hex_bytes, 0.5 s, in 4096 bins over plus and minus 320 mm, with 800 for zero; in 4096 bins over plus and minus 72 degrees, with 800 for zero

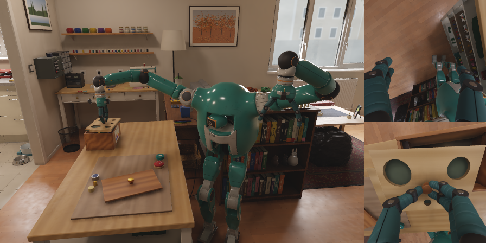R -486 485 1372, 0 100 -2, -1 2 100, 10, tips 0 -13 145, 12 15 146, -12 13 146. L 395 327 911, 0 100 0, -91 0 42, 126, tips 0 75 145, 12 -74 147, -12 -74 147. Base. Camera 662, 0 34 94, 100 1 0

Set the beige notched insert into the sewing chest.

85389A8417F78047BCFFF800800800800800800800800800800800800800800800000800800800800800800800800800800800800
